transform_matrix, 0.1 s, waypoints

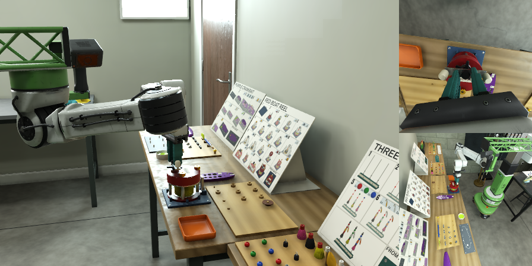R 709 64 140, 0 0 -100, -19 98 0, 28. Base. Camera 372 -1070 564, 34 90 -27, 94 -35 -1
matrix: -0.982 -0.187 0.001 0.709 -0.187 0.982 0.004 0.064 -0.002 0.004 -1.000 0.140; gripper: 0.028
base: 0.000 0.000 0.000

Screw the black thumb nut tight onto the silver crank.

matrix: -0.619 -0.785 -0.002 0.709 -0.785 0.619 0.003 0.064 -0.001 0.003 -1.000 0.140
